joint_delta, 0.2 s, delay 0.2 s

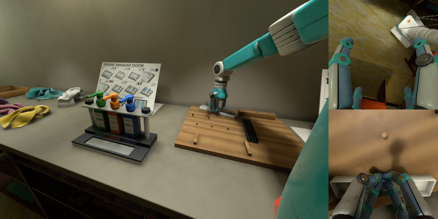R joints 45 79 -75 47 112 -63 15, 386 -710 838, 1 0 -100, 73 -68 0, 2, tips 0 -8 123, 8 0 122, 0 8 123, -8 0 122. L joints 87 79 -45 116 -62 113 -25, 347 300 1217, 0 0 -100, 0 -100 0, 126, tips 0 73 123, 73 0 123, 0 -73 123, -73 0 123. Torso joints 486. Base. Head -46 23. Camera 141 -66 1115, 64 -66 -39, -72 -70 0

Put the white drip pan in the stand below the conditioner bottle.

R532565514573482456522498t500511493i485500491m500484490r516500490 B500500500 E501500
